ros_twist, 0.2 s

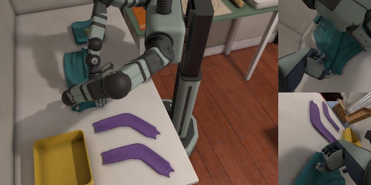R 334 232 25, 1 -4 -100, -23 97 -4, 39, tips 13 13 105, 17 65 106, 3 65 105, -10 66 102. L 453 266 30, 1 -3 -100, -39 92 -3, 39, tips 13 -14 104, 17 -65 105, 3 -66 106, -11 -66 102. Base. Camera 128 1001 1001, 2 -64 -76, -100 -3 0

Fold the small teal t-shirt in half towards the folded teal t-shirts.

right_twist: {linear: {x: -0.002, y: -0.002, z: -0.047}, angular: {x: 0.00, y: 0.00, z: 0.00}}
right_gripper: {position: 0.040}
right_thumb: {thumb_x: 0.000, thumb_y: 0.000, thumb_z: 0.000}
right_index: {index_x: 0.000, index_y: 0.000, index_z: 0.000}
right_middle: {middle_x: 0.000, middle_y: 0.000, middle_z: 0.000}
right_ring: {ring_x: 0.000, ring_y: 0.000, ring_z: 0.000}
left_twist: {linear: {x: -0.001, y: -0.001, z: -0.042}, angular: {x: 0.00, y: 0.00, z: 0.00}}
left_gripper: {position: 0.039}
left_thumb: {thumb_x: 0.000, thumb_y: 0.000, thumb_z: 0.000}
left_index: {index_x: 0.000, index_y: 0.000, index_z: 0.000}
left_middle: {middle_x: 0.000, middle_y: 0.000, middle_z: 0.000}
left_ring: {ring_x: 0.000, ring_y: 0.000, ring_z: 0.000}
cmd_vel: {linear: {x: 0.000, y: 0.000}, angular: {z: 0.00}}
